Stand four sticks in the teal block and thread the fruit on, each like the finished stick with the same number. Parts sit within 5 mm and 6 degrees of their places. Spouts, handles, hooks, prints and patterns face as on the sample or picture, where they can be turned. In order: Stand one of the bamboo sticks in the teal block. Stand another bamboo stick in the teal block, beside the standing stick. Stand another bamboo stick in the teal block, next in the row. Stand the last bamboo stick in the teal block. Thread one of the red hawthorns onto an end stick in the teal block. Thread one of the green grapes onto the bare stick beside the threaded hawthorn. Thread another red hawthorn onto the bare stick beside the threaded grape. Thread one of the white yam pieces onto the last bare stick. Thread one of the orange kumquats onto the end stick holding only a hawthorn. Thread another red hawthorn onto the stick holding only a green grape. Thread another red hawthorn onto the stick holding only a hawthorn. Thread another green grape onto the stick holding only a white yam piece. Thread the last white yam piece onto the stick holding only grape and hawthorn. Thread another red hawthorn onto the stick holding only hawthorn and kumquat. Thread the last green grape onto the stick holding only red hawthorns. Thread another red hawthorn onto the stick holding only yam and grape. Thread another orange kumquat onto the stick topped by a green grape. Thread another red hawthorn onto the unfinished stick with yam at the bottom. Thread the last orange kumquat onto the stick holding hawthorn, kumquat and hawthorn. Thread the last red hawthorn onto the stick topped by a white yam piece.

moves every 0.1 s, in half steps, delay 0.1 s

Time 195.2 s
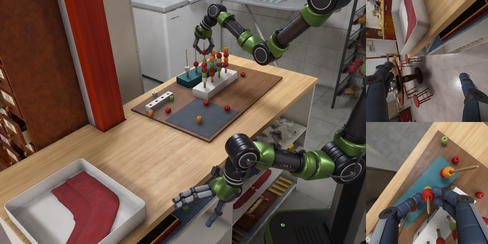C534 R516678681501598522600499503017t500483645i512517646m488518646e584652607 L495690415422560480558580515126t500575645i512426647m488426647e606673444

R504542499
hold
hold
hold
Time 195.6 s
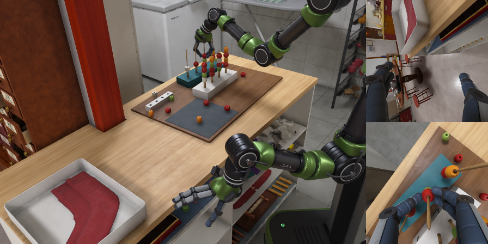C534 R516682681500598522600499503017t500483645i512517646m488518646e585653606 L495690415422560480558580515126t500575645i512426647m488426647e606673444

hold
R504510499t500505499i500495499m500496499
R504504499t500502500i500498500m500498500
R503500500t500499500i500501500m500501500
R503494500t500498500i500502500m500502500
R506482497t500497500i500503500m500503500
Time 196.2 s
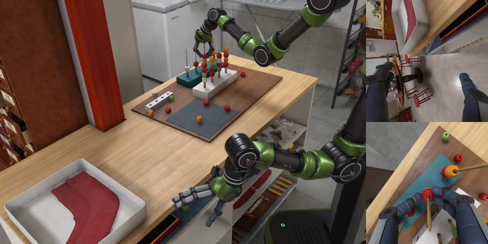C534 R516682681501598521600498503021t500481645i512518646m488520646e585653606 L495690416422560480558580515126t500575645i512426647m488426647e606673444

R510462496t500496500i500504500m500504500
R516432496t500490500i500509500m500509500
R520408494m500506500
R522392486
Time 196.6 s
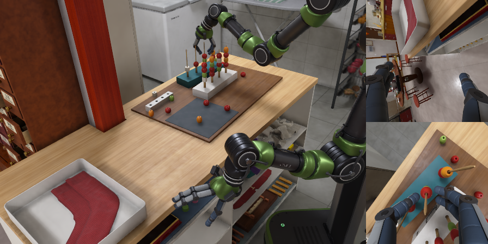C534 R517675681501598521600499503033t500475645i512524646m488526646e585652607 L495690416422560480558580515126t500575645i512426647m488426647e606673444

R521392470
R511406440499500499500m500501500
R500426411
R490450387
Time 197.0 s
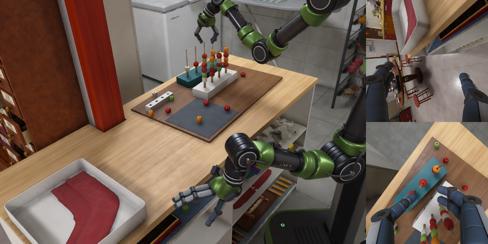C534 R520657673501598521600498503040t500471645i512528646m488528646e583651607 L495690416422560480558580515126t500575645i512426647m488426647e606673444

R484472373
R481488367
R480496366
R481500364
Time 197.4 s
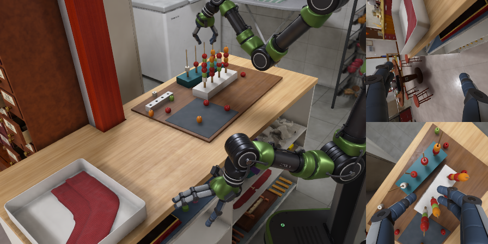C534 R517654652501598521600498503040t500471645i512528646m488528646e581656597 L495690415422560480558580515126t500575645i512426647m488426647e606673444

R484504364
R493512370497500500500
R499524378
R504546390
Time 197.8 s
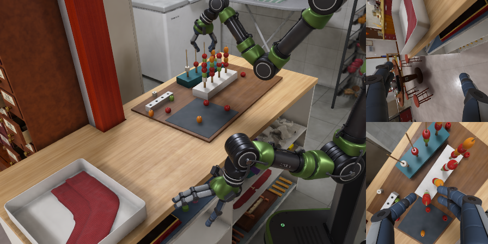C534 R514656630501598521600498503040t500471645i512528646m488528646e583661586 L495690415422560480558580515126t500575645i512426647m488426647e606673444

R504570398
R503590408499500499500
R500602417
R499608421
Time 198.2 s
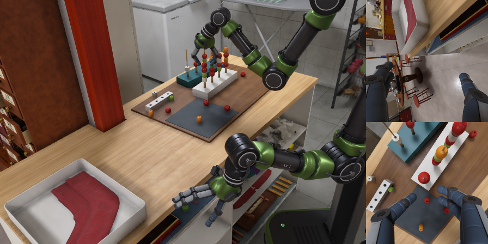C534 R514669614502598520600498503040t500471645i512528646m488528646e592668574 L495690415422560480558580515126t500575645i512426647m488426647e606673444

R499612426
R499610432
R499604438
R499586449
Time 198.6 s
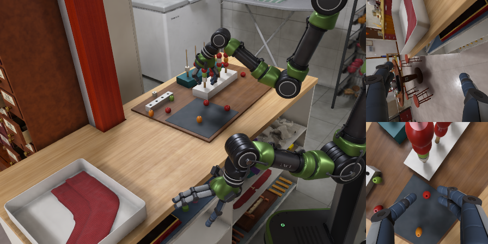C534 R514685604502598520600497503040t500471645i512528646m488528646e600672568 L495690415422560480558580515126t500575645i512426647m488426647e606673444

R501564462
R501538479
hold
hold
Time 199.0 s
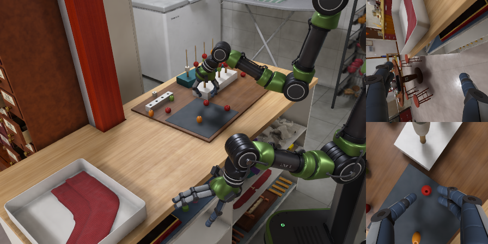C534 R514696598502598520600498503040t500471645i512528646m488528646e607673564 L495690415422560480558580515126t500575645i512426647m488426647e606673444

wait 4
R501498501
hold
hold
R501512501t500501500
R500526500501500501500t500504499i500497500m500498500
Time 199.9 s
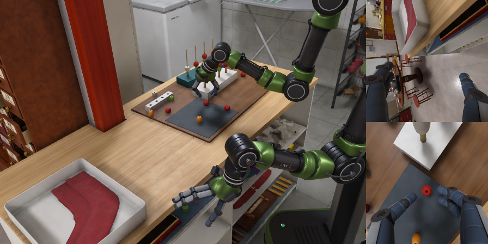C534 R514696598502598520600498503040t500471645i512528646m488528646e607673564 L495690415422560480558580515126t500575645i512426647m488426647e606673444

R500538500t500503500
R500542500i500499500m500499500
R501538501t500504499i500497499m500497499
R503530500t500501500i500499500m500500501
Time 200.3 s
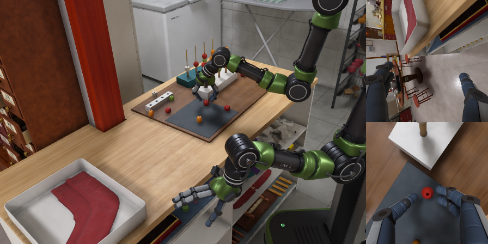C534 R513703598501598520600498503035t500474645i512526646m488527646e609674563 L495690415422560480558580515126t500575645i512426647m488426647e606673444

Rt500503499i500497500m500498500
Rt500499501i500501501m500501501
R500500500t500503500i500498500m500498500
Rt500498501i500501500m500499500
Rm500499500
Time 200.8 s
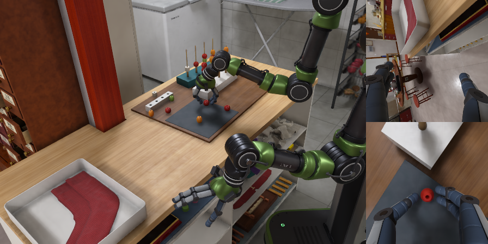C534 R513705598501598520600498503031t500476645i512524646m488525646e610674563 L495690415422560480558580515126t500575645i512426647m488426647e606673444

hold
Rt500505500i500496500m500496500
Rt500505500
Rt500505500i500496500m500495500
Rt500505500i500496500m500496500
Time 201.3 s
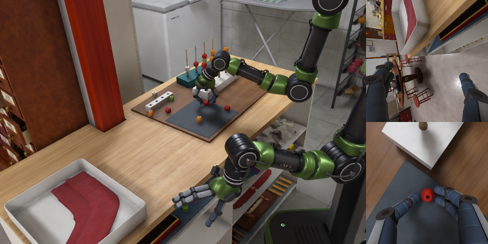C534 R513705598501598520600498503025t500479645i512521646m488521646e610674563 L495690415422560480558580515126t500575645i512426647m488426647e606673444

Rt500505500i500496500m500496500
Rt500505500i500496500m500495500
Rt500499500i500496500m500501500
R503500500t500503499i500499500m500498499
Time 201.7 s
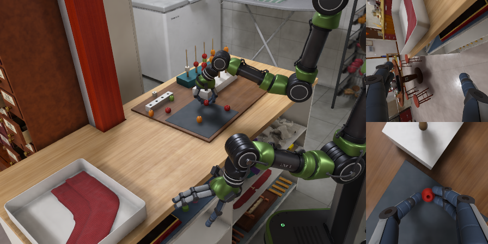C534 R513705598501598520600498503020t500482646i512518647m488520647e610674563 L495690415422560480558580515126t500575645i512426647m488426647e606673444

Rt500506498i500497499m500496499
Rt500509497i500496498m500494498
R503490500t500507498m500495499
R503472500
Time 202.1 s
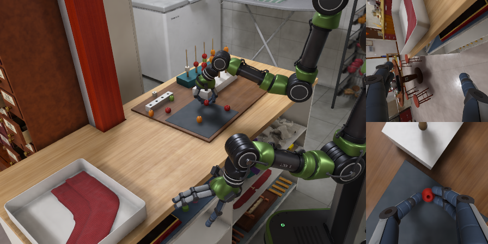C534 R513705598501598520600498503018t500483645i512518646m488519647e610674563 L495690415422560480558580515126t500575645i512426647m488426647e606673444

R496448504i500496499m500494499
R487426513
R476408527
R465392539
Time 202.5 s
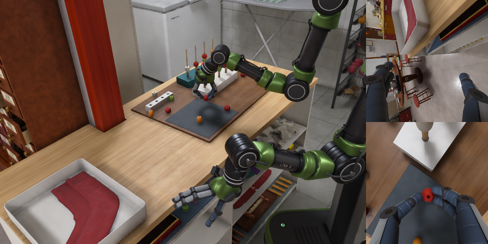C534 R512697599501598520600498503018t500483645i512518646m488519647e607673564 L495690415422560480558580515126t500575645i512426647m488426647e606673444

R458382551
R455378557
R458378568t500507498m500494498
R466382575i500495499
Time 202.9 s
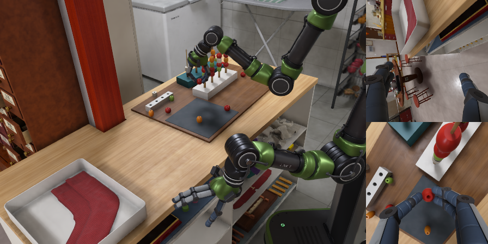C534 R504675609501598520600498503018t500483645i512518646m488519647e589667572 L495690415422560480558580515126t500575645i512426647m488426647e606673444

R476388588
R486398601
R498414613503498500500t500507497i500495498
R511432623m500493497
